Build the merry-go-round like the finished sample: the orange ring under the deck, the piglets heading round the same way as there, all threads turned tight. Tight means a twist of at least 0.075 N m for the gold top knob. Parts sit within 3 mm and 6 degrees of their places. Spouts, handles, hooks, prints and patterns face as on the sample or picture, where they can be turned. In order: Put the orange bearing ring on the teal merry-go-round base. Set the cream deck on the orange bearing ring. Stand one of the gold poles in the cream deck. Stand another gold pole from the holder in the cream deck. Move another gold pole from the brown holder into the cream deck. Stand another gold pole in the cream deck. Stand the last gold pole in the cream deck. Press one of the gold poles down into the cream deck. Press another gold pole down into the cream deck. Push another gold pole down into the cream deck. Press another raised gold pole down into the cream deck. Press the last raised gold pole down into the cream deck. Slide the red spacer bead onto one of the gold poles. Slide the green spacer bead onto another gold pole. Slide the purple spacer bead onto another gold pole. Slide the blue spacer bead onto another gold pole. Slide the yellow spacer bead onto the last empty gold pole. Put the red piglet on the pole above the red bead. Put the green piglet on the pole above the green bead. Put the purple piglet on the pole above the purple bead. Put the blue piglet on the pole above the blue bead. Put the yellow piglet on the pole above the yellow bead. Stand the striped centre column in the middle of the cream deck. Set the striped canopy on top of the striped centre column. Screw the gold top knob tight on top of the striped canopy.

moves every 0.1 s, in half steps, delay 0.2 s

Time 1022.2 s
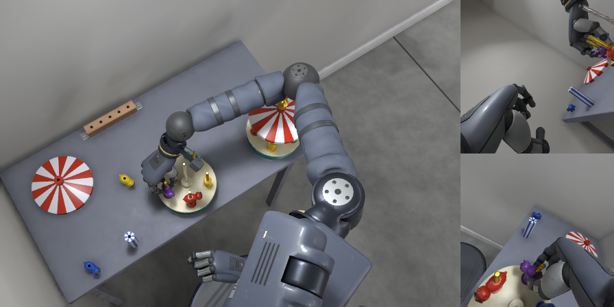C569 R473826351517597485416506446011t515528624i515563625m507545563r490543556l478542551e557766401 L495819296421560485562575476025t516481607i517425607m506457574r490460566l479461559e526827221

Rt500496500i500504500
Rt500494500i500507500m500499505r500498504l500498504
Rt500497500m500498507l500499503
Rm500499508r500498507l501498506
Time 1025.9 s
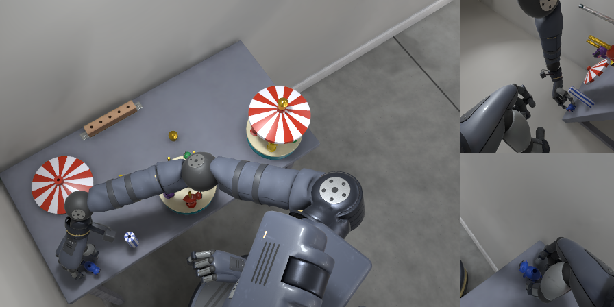C569 R422844301518598489446500416021t515522624i516572625m506543574r490540566l479539560e498781347 L495819296421560485562575476025t516481607i517425607m506457574r490460566l479461559e526827221

R501506498
R502512501t500504500i500496500
Rt500505500i500495500
R500502500
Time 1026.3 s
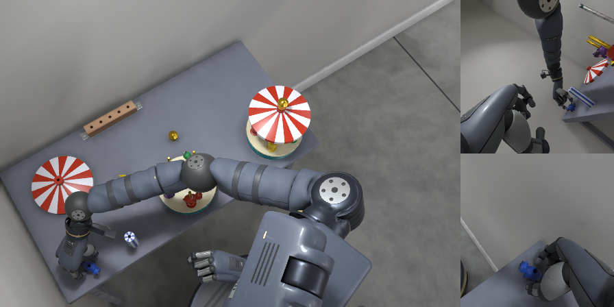C569 R422845301518598489446500416021t515522624i516572625m506543574r490540566l479539560e498781347 L495819296421560485562575476025t516481607i517425607m506457574r490460566l479461559e526827221

Rt500504500i500495500
Rt500504500i500495500
R500500500i500495500
Rt500499500i500499500
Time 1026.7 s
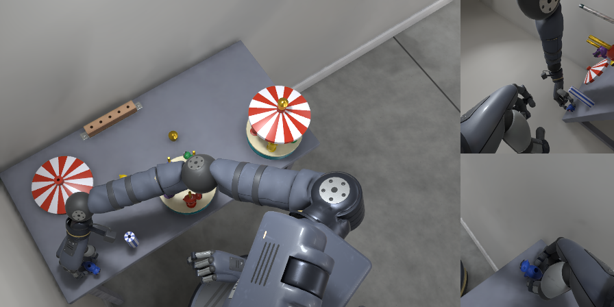C569 R422846301518598489446500416013t515527624i516567626m506543574r490540566l479539560e498781346 L495819296421560485562575476025t516481607i517425607m506457574r490460566l479461559e526827221

Rt500505499i500494498m500500499r500500499l500500499
Rt500511497i501488496m500500497r500500497l501500497
Rt501516495i502485495
Rm500500497r500500497
Rt501516496i502486496m500500497r500500497l501501497
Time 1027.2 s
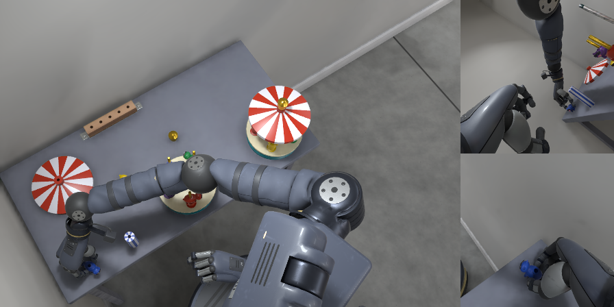C569 R422846301518598489446500416010t515528624i515564625m506543573r490540565l478539559e498781346 L495819296421560485562575476025t516481607i517425607m506457574r490460566l479461559e526827221

Rm500500497
Rm500500497r500500497
Rt502515496m500500497r500501497l500500498
R500496500
